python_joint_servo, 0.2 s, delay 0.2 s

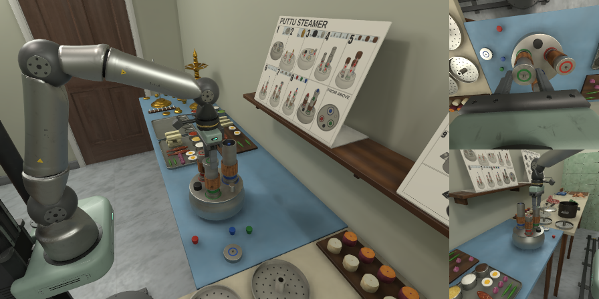R joints -15 12 -21 101 5 68 -8, 498 -31 1080, 0 0 -100, 1 100 0, 50. Torso joints 493. Base. Camera 320 -647 1510, 30 80 -52, 93 -37 -4
arm.servo_j([-0.256, 0.215, -0.373, 1.767, 0.081, 1.179, -0.136])
arm.gripper.move(0.050)
torso.move(0.493)
base.move(0.000, 0.000, 0.000)

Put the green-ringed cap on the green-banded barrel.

arm.gripper.move(0.060)
